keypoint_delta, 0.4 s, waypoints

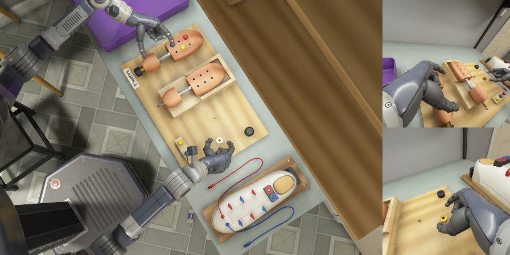R 109 1274 162, 10 71 70, 99 0 -14, 30, tips 15 16 124, 15 78 125, 6 44 75, -10 41 66, -21 39 60. L -94 1197 460, 33 58 -75, -92 0 -40, 59, tips 15 3 124, 15 -97 125, 6 -44 74, -10 -40 66, -21 -39 60. Base. Camera 1329, 1 99 16, 100 -1 0

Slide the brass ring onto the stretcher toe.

R501522505508500499491500501t500506500i500492500m500500499r500500499l500500500 L500500500504500502496500499t500500500i500500500m500500500r500500500l500500500 B500500500
